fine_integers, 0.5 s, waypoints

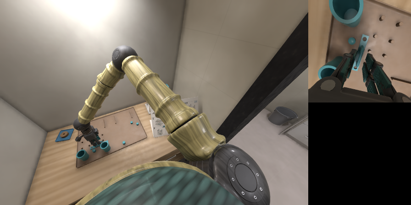R 678 96 71, 0 0 -100, 99 -17 0, 28. Base. Head -36 43. Camera 117 -48 828, 59 -42 -68, -58 -81 0
67752,9575,7130,-23968,-20247,26,2756,0,0,0,-6217,7536

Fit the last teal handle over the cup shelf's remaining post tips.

67804,9461,4299,-23968,-20248,0,2806,0,1,-3,-6196,7530
